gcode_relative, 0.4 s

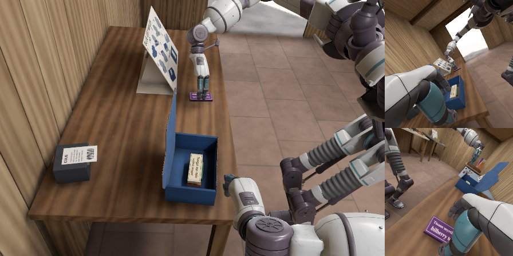R 595 -282 826, -1 3 -100, -7 100 3, 78, tips 21 9 153, 30 107 154, 6 107 154. L 543 467 994, 3 -37 -93, -16 91 -37, 54, tips 21 -21 154, 30 -95 155, 6 -95 155. Base. Camera 714 922 1673, -6 -74 -67, -100 2 7

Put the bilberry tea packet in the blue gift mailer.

T1 G91 G1 X0.2 Y-0.5 Z-22.3 A0.0 B0.0 C0.0 S77.5
T2 G91 G1 X0.0 Y0.0 Z0.0 A0.0 B0.0 C0.0 S54.0
